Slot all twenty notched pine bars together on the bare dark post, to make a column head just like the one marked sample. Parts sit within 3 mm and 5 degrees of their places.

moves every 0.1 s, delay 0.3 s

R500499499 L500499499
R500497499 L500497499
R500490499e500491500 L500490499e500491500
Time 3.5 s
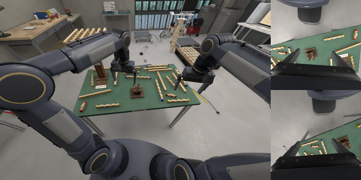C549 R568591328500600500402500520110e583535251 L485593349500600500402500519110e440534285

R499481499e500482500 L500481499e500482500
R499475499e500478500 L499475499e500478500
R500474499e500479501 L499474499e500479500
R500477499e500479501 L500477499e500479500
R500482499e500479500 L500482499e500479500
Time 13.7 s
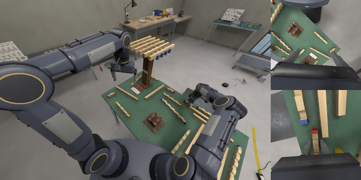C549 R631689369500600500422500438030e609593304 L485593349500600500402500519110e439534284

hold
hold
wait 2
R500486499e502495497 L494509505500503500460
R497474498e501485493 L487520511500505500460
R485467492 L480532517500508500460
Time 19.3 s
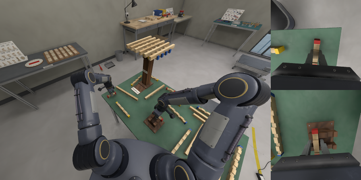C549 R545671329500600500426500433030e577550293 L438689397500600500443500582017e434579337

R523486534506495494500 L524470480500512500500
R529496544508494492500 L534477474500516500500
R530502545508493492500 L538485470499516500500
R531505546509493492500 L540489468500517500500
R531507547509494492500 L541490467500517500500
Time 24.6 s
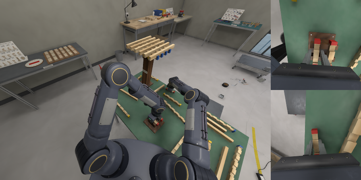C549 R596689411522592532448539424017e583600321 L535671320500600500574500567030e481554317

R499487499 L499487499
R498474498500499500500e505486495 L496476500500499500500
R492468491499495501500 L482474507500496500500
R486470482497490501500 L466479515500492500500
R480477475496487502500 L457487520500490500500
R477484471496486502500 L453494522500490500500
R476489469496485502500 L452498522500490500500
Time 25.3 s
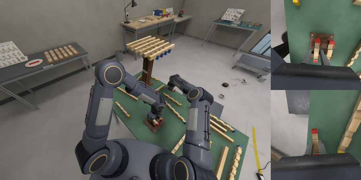C549 R595680410520592532450538422017e584594319 L532663322500600500572500569030e475550315

R476490469496486502500 L454499522500491500500
R476491468496486502500 L454499522500491501500
R476491468495486501500 L453499522500490501500
R476491468495486501500 L453499522500490500500
R476492468495485501500 L454499521500490500500
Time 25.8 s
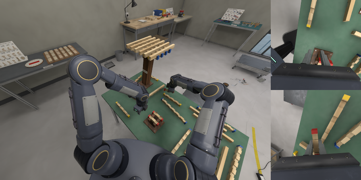C549 R584672395510595530471531410017e590577310 L508659333501600500559500581030e456545313

R476492468495485500500 L462499518501492501500
R476492468495486500500 L470499514501494501500
R476491467496486500500 L483499508
R477491467496486500500 L494499502500499500500
R478491468495486500500
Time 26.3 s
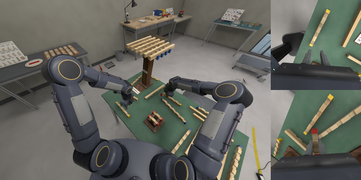C549 R571668378501597523496523403017e593568303 L484659345500600500544500590030e442544310

R477492468495485500500e502493491
R477492468496486499500e501493492
R478492468496486499500
R478491468496486499500
R477492467495485498500
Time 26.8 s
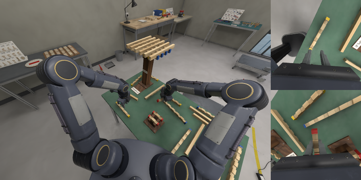C549 R558663361496599515522515404017e593561296 L480659347500600500541500591030e440544309

R478492468496486498500
R478492468496486498500
R478493468496486498500
R478496469496486498500
R482502473497488498500
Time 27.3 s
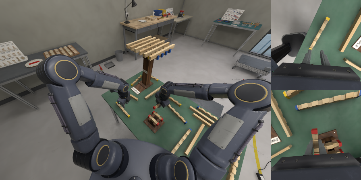C549 R546659344497600507547507412017e591556292 L480659347500600500541500591030e440544309

R486507480498492498500
R493511489499496499500
R497511495
R500507498
hold
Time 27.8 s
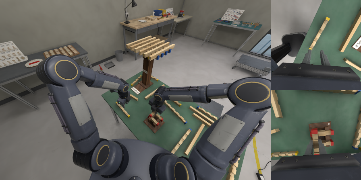C549 R536659330500600500567500425017e586554293 L480659347500600500541500591030e440544309

R500500499500500500500
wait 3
R501499500
R501500500 L501500499
hold
hold
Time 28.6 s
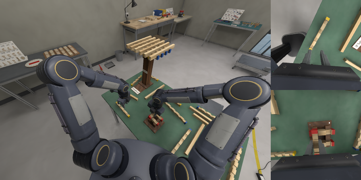C549 R536662329500600500567500426017e586554294 L480659347500600500541500591030e440544309

R500499499 L500499499
hold
R500501499
R500506499
R500509499500500501500
R500510499
R501508499500500500513
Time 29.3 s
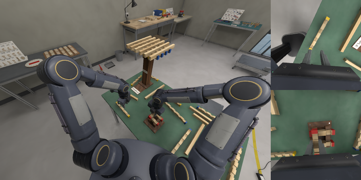C549 R536663329500600500567500426017e586555295 L480659347500600500541500591030e440544309

hold
hold
hold
hold
hold
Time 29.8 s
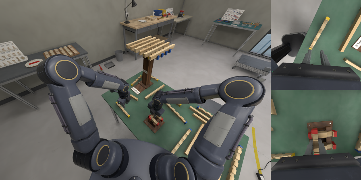C549 R536667329500600500567500426017e586557297 L480659347500600500541500591030e440545309

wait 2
R500488499
R501477499500501500500
R509473500500507500500
R517476500500513500500
R523481500500516500500
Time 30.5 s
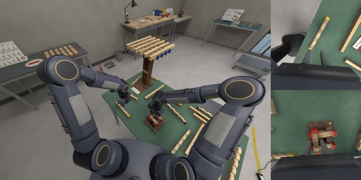C549 R536665329500600500567500426030e586556296 L480659347500600500541500591030e440544309

R527485500500517500500
R530487500500517500500
R530489501500517500500
R530489501500517499500
R529490500500516499500
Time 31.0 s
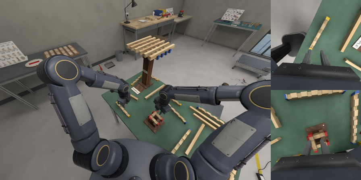C549 R547653330499600500546500411030e591548281 L480659347500600500541500591030e440545309

R524492500500514500500
R520493500500511500500
R511496500500506500500
hold
R500500499
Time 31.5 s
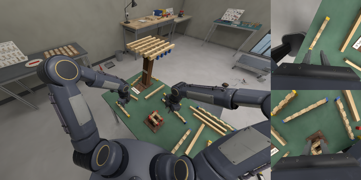C549 R561648330500600500520500402030e593545274 L480659347500600500541500591030e440545309

hold
hold
hold
B500503498
B500511491
B499523480
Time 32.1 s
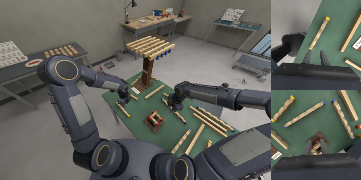C549 R564648330500600500515500401030e594545272 L480659347500600500541500591030e440545309

B499535470
B499546461
B499555454
B499559450
B499563446
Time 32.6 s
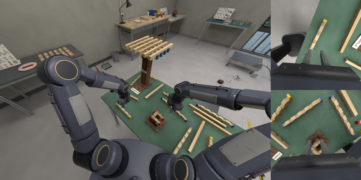C549 R563648331499600500515500401030e595545274 L480659347500600500541500591030e441545308

B500564445
B500564445
B499561448
B499555453
B499546462
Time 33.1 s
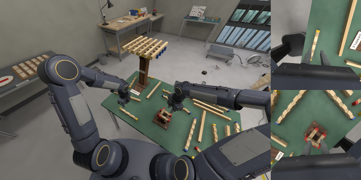C549 R564647331500600500515500401030e596545274 L480659348500600500541500591030e442545308

B499537469
B499524479
B500512489
hold
hold
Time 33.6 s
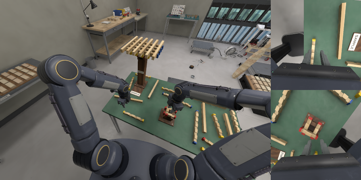C549 R564647330500600500515500401030e596545273 L481659347500600500541500591030e442545309

hold
hold
hold
hold
R510503493500503500500
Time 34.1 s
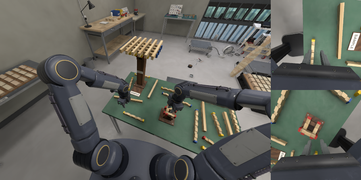C549 R564648330500600500515500401030e594545272 L480659347500600500541500591030e440545309

R521508487500507500500
R532512480500511500500
R539514476500514500500
R543516473500515500500
R544516473500515500500
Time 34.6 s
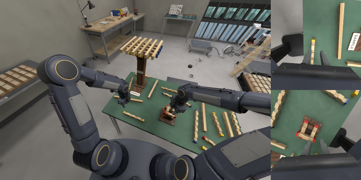C549 R570650327500600500508500400030e594545270 L480659347500600500541500591030e440545309

R543516474500515500500
R543516474500515500500
R543515474500515499500
R542515474500514499500
R543516473500514499500
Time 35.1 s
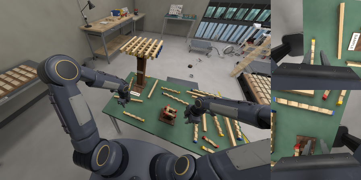C549 R595660312499600500478500402030e598543259 L480659347500600500541500591030e440545309

R543516473500515500500
R543516474500515500500
R541516475500515499500
R541517475500515499500
R540519475500514499500
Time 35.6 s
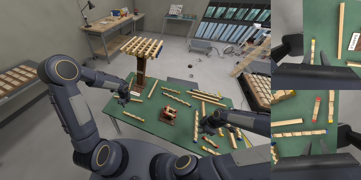C549 R616668299499600500455500411030e602545255 L480659347500600500541500591030e440545309

R532520480500512500500
R523519486500509500500
R512516492500505499500
R503513497
R499507499
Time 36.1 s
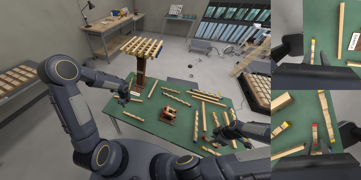C549 R636678288499600500434500425030e611552254 L480659347500600500541500591030e440545310

hold
hold
hold
hold
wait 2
R499499500
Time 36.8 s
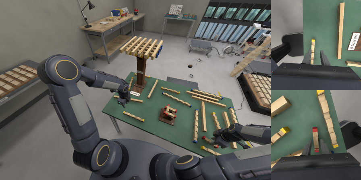C549 R638683287500600500432500427030e614556256 L480659347500600500541500591030e440545310

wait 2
R499499499
hold
R499503499
R499509499
R499513499
R500514499
R500510499
R499504499
hold
